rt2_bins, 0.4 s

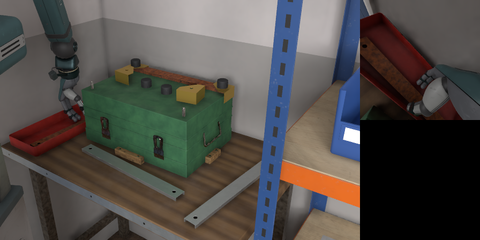R 578 -14 39, -20 -52 -83, 46 70 -55, 50, tips 15 14 124, 22 79 125, 5 79 125. Base. Camera -583 -465 634, 88 9 -46, 9 -100 -1

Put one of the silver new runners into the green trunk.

0 128 128 138 128 128 128 120 128 129 128 128 128 128 127 128 128 128 128 128
